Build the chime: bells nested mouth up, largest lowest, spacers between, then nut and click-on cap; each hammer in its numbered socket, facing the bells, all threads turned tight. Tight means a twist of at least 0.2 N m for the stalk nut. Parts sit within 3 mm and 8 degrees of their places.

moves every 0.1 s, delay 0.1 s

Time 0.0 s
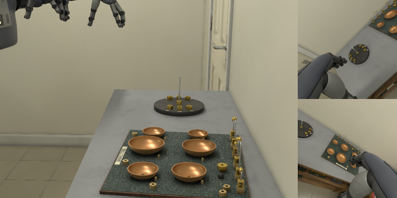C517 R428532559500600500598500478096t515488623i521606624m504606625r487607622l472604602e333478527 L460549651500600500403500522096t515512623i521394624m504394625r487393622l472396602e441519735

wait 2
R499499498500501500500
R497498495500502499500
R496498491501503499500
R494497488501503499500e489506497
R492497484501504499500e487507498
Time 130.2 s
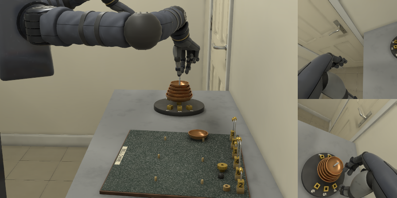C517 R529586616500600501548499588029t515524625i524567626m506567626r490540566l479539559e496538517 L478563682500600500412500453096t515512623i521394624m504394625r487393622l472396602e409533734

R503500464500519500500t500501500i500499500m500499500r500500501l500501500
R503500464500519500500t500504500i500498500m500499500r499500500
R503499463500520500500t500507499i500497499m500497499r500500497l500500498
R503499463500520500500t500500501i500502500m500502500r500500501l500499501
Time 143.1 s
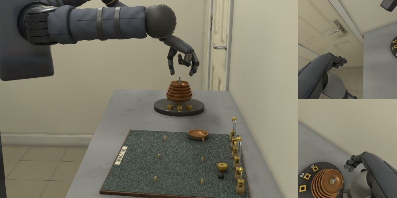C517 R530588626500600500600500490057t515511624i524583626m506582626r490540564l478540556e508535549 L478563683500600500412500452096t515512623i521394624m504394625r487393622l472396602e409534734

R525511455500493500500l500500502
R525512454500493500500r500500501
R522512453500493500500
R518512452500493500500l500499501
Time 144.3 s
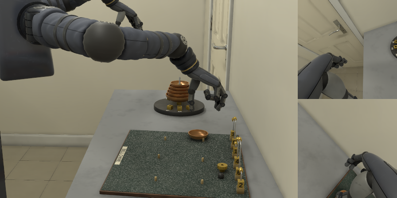C517 R543603564500600500597500523066t515506624i524587626m506587626r490540566l479539560e476541495 L478563683500600500412500453096t515512623i521394624m504394625r487393622l472396602e409534734

R489509465500495500500
R492507476500496500500
R496503488
R499501496
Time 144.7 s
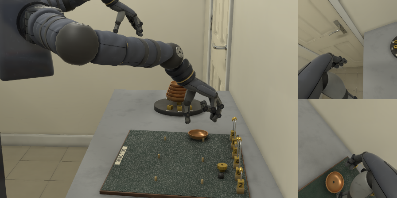C517 R539606551500600500595500530066t515506624i524587626m506587626r490540566l479539560e462540486 L478563683500600500412500452096t515512623i521394624m504394625r487393622l472396602e409534734

R500500500
hold
R499501501
R498509503
R497517506
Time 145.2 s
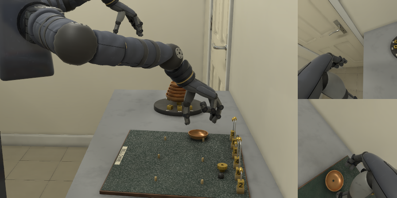C517 R539607551500600500595500530066t515506624i524587626m506587626r490540566l479539560e461540486 L478563683500600500412500452096t515512623i521394624m504394625r487393622l472396602e409534734

R497522506
R498521504
R499518502
R500512501
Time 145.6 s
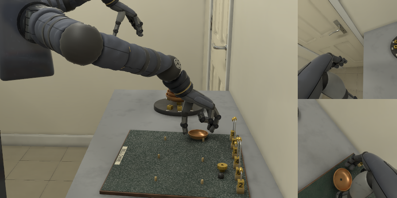C517 R538616553500600500595500530066t515506624i524587626m506587626r490540566l479539560e464541487 L478563683500600500412500452096t515512623i521394624m504394625r487393622l472396602e409534734

R499506500
hold
hold
hold
Rt500509500i499493500m500492500
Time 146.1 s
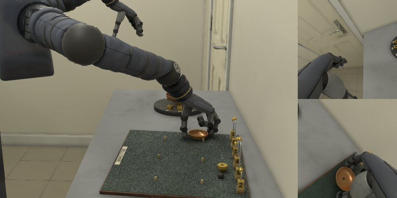C517 R538618553500600500595500530066t515506624i524587626m506587626r490540566l479539560e465541488 L478563683500600500412500452096t515512623i521394624m504394625r487393622l472396602e409534734

Rt500513500i499490500m500488500
Rt500512500i500490500m500488500
Rt500498500i500495500m500499500
Rt500503500i500500499m500498499
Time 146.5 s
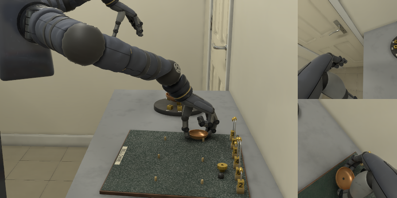C517 R538618553500600500595500530052t515513625i524579626m506579626r490540566l479539560e465541488 L478563683500600500412500452096t515512623i521394624m504394625r487393622l472396602e409534734

Rt501509499i500499499m500497498r500500498l500500498
Rt501514498i499497499m500495498r500500497
Rt501512499r500500497l501500497
Rt500511499i499494500m500492499r500500497
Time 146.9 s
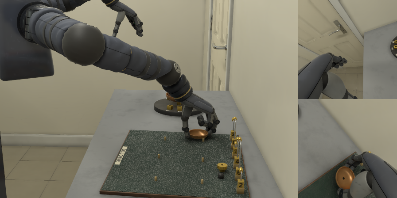C517 R538618553500600500595500530050t515515624i524580625m506580625r490540564l479539558e465541488 L478563683500600500412500452096t515512623i521394624m504394625r487393622l472396602e409534734

Ri500493500r500500497l501501498
Rr500500497l500500498
Rt500512499r500500497l500500498
hold
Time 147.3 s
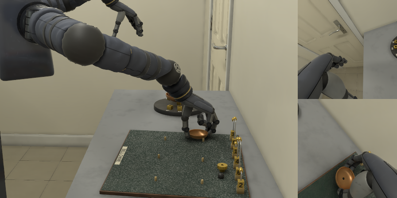C517 R538618553500600500595500530050t515514624i524579626m506579626r490540560l479540555e465541488 L478563683500600500412500452096t515512623i521394624m504394625r487393622l472396602e409534734

R500494501r500501497l500501498
R500483503
R499477514
R496477531m500494499r499501499l500501498
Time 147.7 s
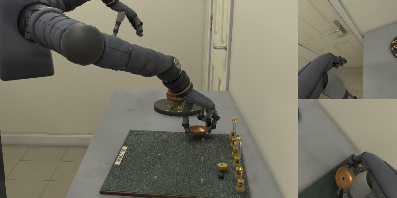C517 R538614554500600500595500530050t515514624i524579626m506578626r490541557l479541552e465541488 L478563683500600500412500452096t515512623i521394624m504394625r487393622l472396602e409534734

R495479544
R495479550
R495479551i499495499r500502499
R494480551e535496527 Le500500499
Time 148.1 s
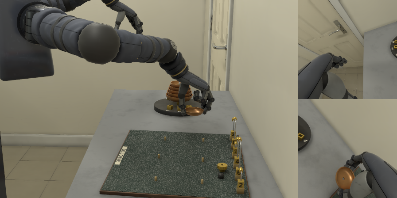C517 R535605573500600500595500530050t515514624i524579626m506579626r490542556l478542551e473541493 L478563683500600500412500452096t515512623i521394624m504394625r487393622l472396602e409534734

R494480550e536493530
R494479550e534492533
R494480550
R495479550
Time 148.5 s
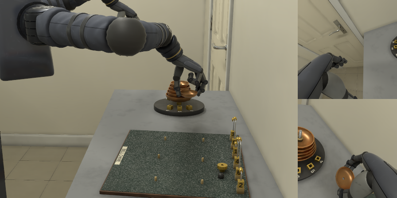C517 R533596594500600500595500530050t515514624i524579625m506579626r490543556l478542551e488539506 L478563683500600500412500452096t515512623i521394624m504394625r487393622l472396602e409534734

R494480551
R494482551e527490547
R494487549e523491547
R495494545e518494543
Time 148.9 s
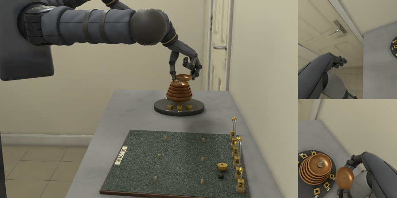C517 R530588615500600500595500530050t515514624i524579625m506579626r490543556l478542551e500536524 L478563683500600500412500452096t515512623i521394624m504394625r487393622l472396602e409534734

R496500538e513497536
R497502529
R498502518
R499501508
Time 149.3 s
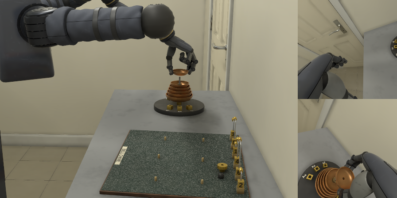C517 R528588630500600500595500530050t515514624i524579625m506579626r490543556l478542551e506534540 L478563683500600500412500452096t515512623i521394624m504394625r487393622l472396602e409535734

hold
hold
hold
R499503499
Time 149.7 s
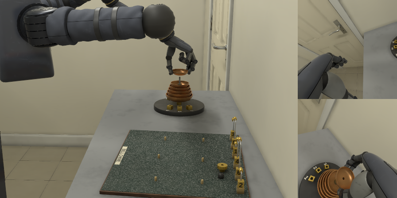C517 R528588631500600500595500530050t515514624i524579625m506579626r490543556l478542551e507534542 L478563683500600500412500453096t515512623i521394624m504394625r487393622l472396602e409534734

R498506498
R499507498
R500506499
R500504500
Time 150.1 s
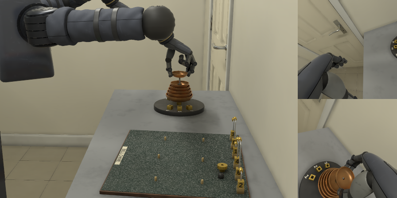C517 R528591631500600500595500530049t515515624i524579625m506578626r490543556l478542551e507535542 L478563683500600500412500452096t515512623i521394624m504394625r487393622l472396602e409534734

hold
hold
R500498500
R499496499
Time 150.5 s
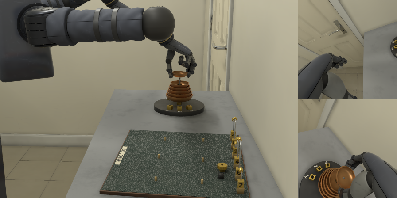C517 R528591631500600500595500530047t514516624i524578625m506578625r490543556l478542551e507536542 L478563683500600500412500452096t515512623i521394624m504394625r487393622l472396602e409534734

hold
hold
hold
R501501500
R502503501
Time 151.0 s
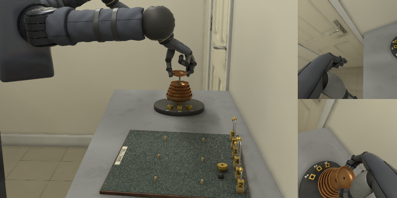C517 R528590631500600500595500530047t514516624i524578625m506578625r490543556l478542551e507535542 L478563683500600500412500452096t515512623i521394624m504394625r487393622l472396602e409534734

R502505500
R501505500
hold
hold
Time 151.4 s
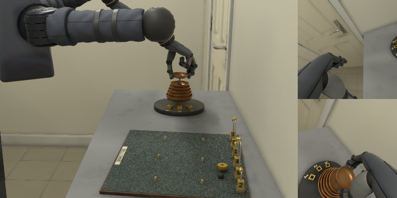C517 R528593631500600500595500530047t514516624i524578625m506578625r490543556l478542551e507536542 L478563683500600500412500452096t515512623i521394624m504394625r487393622l472396602e409534734

hold
hold
hold
R499506500
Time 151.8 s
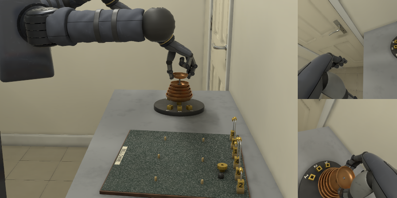C517 R528593631500600500595500530047t514516624i524578625m506578625r490543556l478542551e507536542 L478563683500600500412500452096t515512623i521394624m504394625r487393622l472396602e409534734

R499511500t502510499
R500512500
R500509500
R500505500
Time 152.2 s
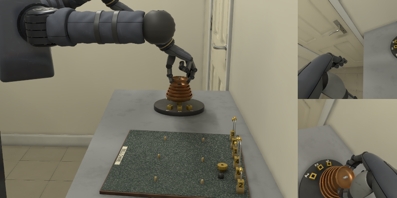C517 R528596631500600500595500530047t516516624i524578625m506577625r490543556l478542551e507538542 L478563683500600500412500452096t515512623i521394624m504394625r487393622l472396602e409534734

R499503500
hold
hold
R499501500t500505499i500497500m500497499
R499499500t500501500i500500501m500500501
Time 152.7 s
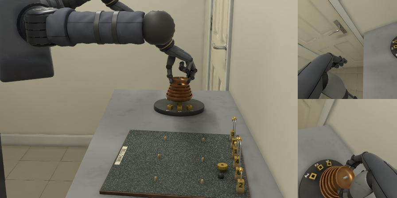C517 R528597631500600500595499530047t515516624i524578625m506577625r490543556l478542551e507539542 L478563683500600500412500453096t515512623i521394624m504394625r487393622l472396602e409534734

Rt500499500i500502500m500502500
Rt500497500i500503500m500503500
Rt500496500i500504499m500504499
Rt500492500i500507500m500509500r500499502l500499501
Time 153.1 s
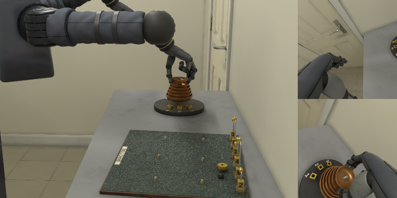C517 R528596631500600500595500530052t515514624i524581625m506579625r490543556l478542551e507539542 L478563683500600500412500452096t515512623i521394624m504394625r487393622l472396602e409534734

R500499500t500492500i500507500m500509500r500496504l501498505
R500498500t500495500i500504500m500505500r500499505l500499504
R500493500r500499503l501498504
R500489500r500500502l500499504
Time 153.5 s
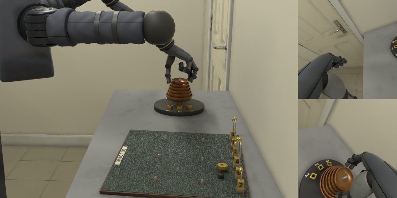C517 R528596631500600500595500530068t515505624i524588625m506589625r490540560l478540554e507538542 L478563683500600500412500452096t515512623i521394624m504394625r487393622l472396602e409534734

R500487500r500500502l501499504
R500489499r500500502e499492499
R500494499r500500502
R500498500r500500502
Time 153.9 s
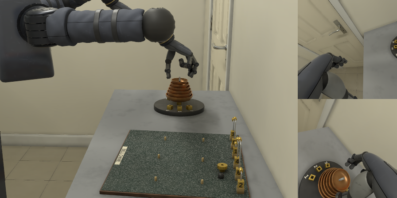C517 R528591631500600500595500530069t515505624i524588625m506588625r490541563l479539559e507536542 L478563683500600500412500452096t515512623i521394624m504394625r487393622l472396602e409535734

R500499500r500500502
Rr500500502
R500498499t500504500i500495500m500496500
R500491496500501500500t500512500i500487500m500488500
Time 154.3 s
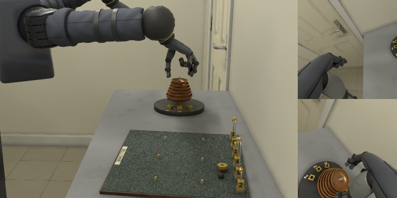C517 R528591631500600500595500530068t515505624i524588625m506588625r490541565l479539559e507535542 L478563683500600500412500452096t515512623i521394624m504394625r487393622l472396602e409535734

R501484491500504500500t500512500i500487500m500488500
R502491478500510500500t500511500i500488500m500488500
R504503465500516500500t500508500i500495500m500495500
R505510458500519500500t500502500i500497500m500496500e492502475
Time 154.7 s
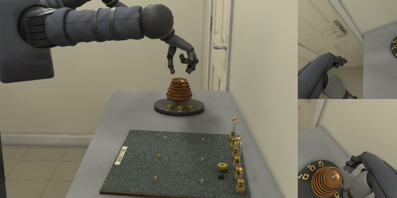C517 R529587624500600500598500521040t515519625i524573625m506574625r490541566l479539559e506534539 L478563683500600500412500452096t515512623i521394624m504394625r487393622l472396602e409535734

R505511456500519500500t500503500m500498500
R504511457500519500500i500498500m500498500
R504511458499520500500i500499500
R505511457499520501500t500504500i500498500m500498500
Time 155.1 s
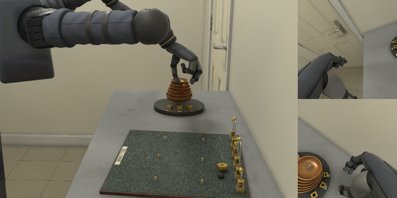C517 R531592606500600501600500492034t515522625i524570625m506571625r490541566l479539559e502536528 L478563683500600500412500453096t515512623i521394624m504394625r487393622l472396602e409535734

R505511457500519501500t500501500i500501500m500500501
R505511457500519500500i500501500m500501500e488504479
R504511457499519500500m500501500e487502479
R504511458500519500500t500499500e487502481
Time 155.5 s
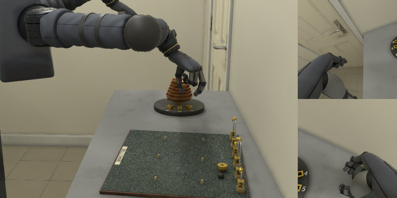C517 R534596587500600500593500464032t515524625i524571625m506571626r490541566l479539559e497539518 L478563683500600500412500453096t515512623i521394624m504394625r487393622l472396602e409534734

R504511458500520500500
R505508457499520500500
R505508457499519500500
R505507457500519500500
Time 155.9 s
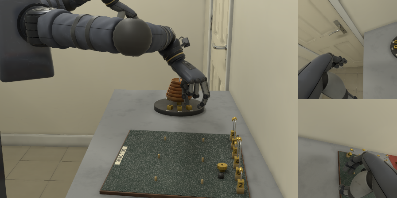C517 R536601569500600500579500439033t515523625i524571625m506571625r490541566l479539559e491540510 L478563683500600500412500452096t515512623i521394624m504394625r487393622l472396602e409534734

R504506457500519500500
R504504457500519500500
R505503458500519500500
R505503458499520500500
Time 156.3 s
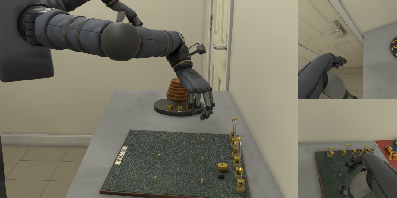C517 R538603551500600501559500419033t515523625i524571625m506571625r490541566l479539559e485542502 L478563683500600500412500452096t515512623i521394624m504394625r487393622l472396602e409534734

R505502457499520500500
R505501457500519500500
R504501457500519500500
R504502458500519500500
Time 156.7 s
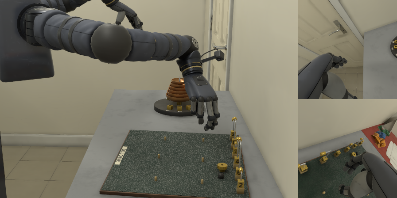C517 R540604533500600500533501406033t515523625i524571625m506571625r490541566l479539559e480542498 L478563683500600500412500452096t515512623i521394624m504394625r487393622l472396602e409534734

R505502458499519500500
R505502457499519500500
R505501457500519500500
R504501459500519500500
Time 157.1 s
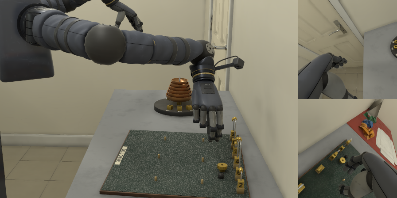C517 R543605514500600500505500400033t515523625i524571625m506571625r490541566l479539559e476542495 L478563683500600500412500452096t515512623i521394624m504394625r487393622l472396602e409534734

R504502461500518500500
R503501469499514499500
R502501478499510499500
R501500489500505500500
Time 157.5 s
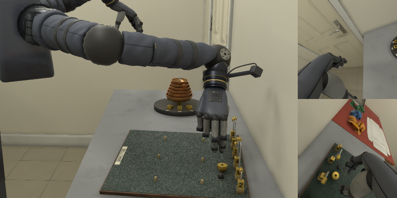C517 R545605499500600500482500402033t515523625i524571625m506571625r490541566l479539559e476542495 L478563683500600500412500452096t515512623i521394624m504394625r487393622l472396602e409534734

R501500497500502500500
hold
R500500500
R500501500
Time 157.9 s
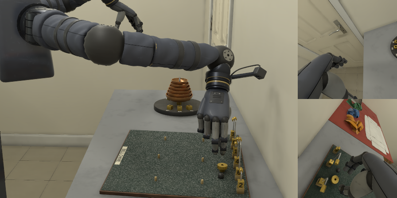C517 R545605498500600500478500402033t515523625i524571625m506571625r490541566l479539559e476542495 L478563683500600500412500452096t515512623i521394624m504394625r487393622l472396602e409534734

R502507499
R504514499
R504520498e508500505
R504521499e507500505
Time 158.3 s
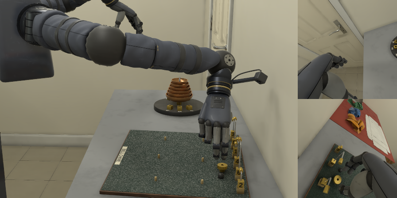C517 R546609497500600500479500402033t515523625i524571625m506571625r490541566l479539559e477543496 L478563683500600500412500452096t515512623i521394624m504394625r487393622l472396602e409534734

R503518499e506501504
R501513500
R500506500
R499502500
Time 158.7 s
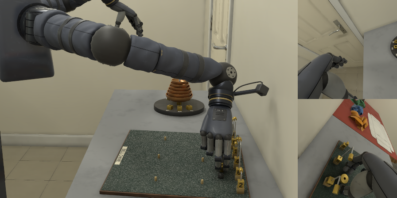C517 R547616497500600500478500402033t515523625i524571625m506571625r490541566l479539559e480543498 L478563683500600500412500452096t515512623i521394624m504394625r487393622l472396602e409534734

hold
hold
Rt500505500i500496500m500495500
Rt500506500
Ri500495500m500494500
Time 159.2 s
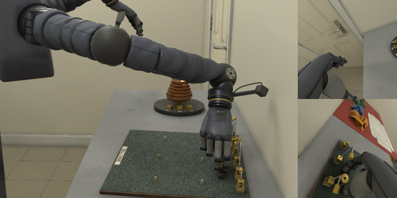C517 R547617497500600500478500402028t515525625i524569625m506568626r490541566l479539559e480543498 L478563683500600500412500452096t515512623i521394624m504394625r487393622l472396602e409534734

Rt500505500i500495500m500494500
Rt500505500i500495500m500494500
Rt499500500i500495500m500499500
Rt500504499i500499500m500498499
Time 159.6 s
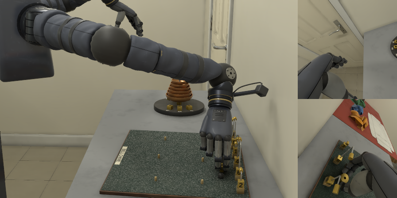C517 R547617497500600500478500402020t515529625i524564626m506563626r490541566l479539559e480543498 L478563683500600500412500452096t515512623i521394624m504394625r487393622l472396602e409534734

Rt500509497i499498499m500496498r500500498l500501498
Rt501510497r500500497l501500497
Ri499496499m500495498r500500497l501500497
Rr500500497l501500497
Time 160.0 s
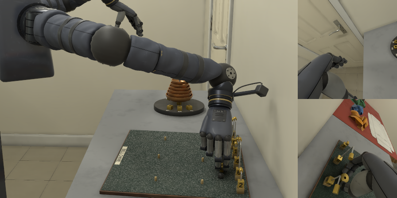C517 R547617497500600500478500402018t515530624i524564625m506563626r490541563l479539557e480543498 L478563683500600500412500452096t515512623i521394624m504394625r487393622l472396602e409534734

Rr500500497
Rr500500497l500500498
R500498501t500509498r500500497l500501498
R500489502500499500500
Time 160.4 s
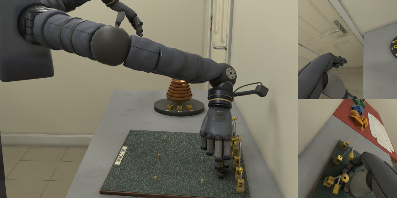C517 R547617497500600500478500402018t515530624i524564626m507563626r490540560l479539554e480543498 L478563683500600500412500452096t515512623i521394624m504394625r487393622l472396602e409534734

R499481506500496500500i499495499r500501498l500501498
R497481519500488500500m499494498
R495486534500481500500
R495490541500477500500m500495498r499501499l500501499
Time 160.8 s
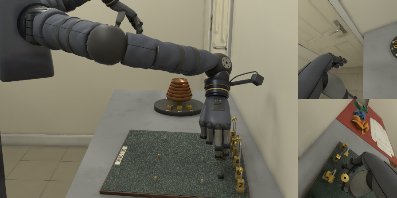C517 R546610503500600500490500400018t515530624i523563626m506562625r490541558l479540552e478542496 L478563683500600500412500452096t515512623i521394624m504394625r487393622l472396602e409534734

R495491543500476500500
R495491543500475500500
R494491543500475500500r500501499
R494491543500475500500
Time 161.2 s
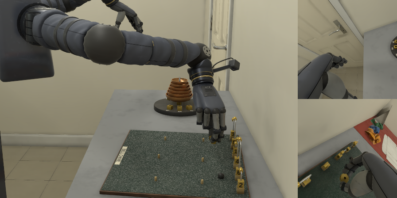C517 R544606521500600500526500403018t515530624i523563626m506562625r490542557l478541551e476542495 L478563683500600500412500452096t515512623i521394624m504394625r487393622l472396602e409534734

R495491543500475500500
R495491543500475501500
R494491543501476501500
R494491543501476500500
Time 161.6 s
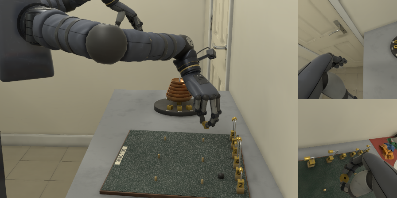C517 R541602539500600499559500419018t515530624i523563626m506562625r490543556l478541551e477542496 L478563683500600500412500452096t515512623i521394624m504394625r487393622l472396602e409534734

R495491543500475500500e508496506 Le499500500
R495491543500475500500e509495508
R495490543500475500500e509496508
R494491543500475500500e509497509
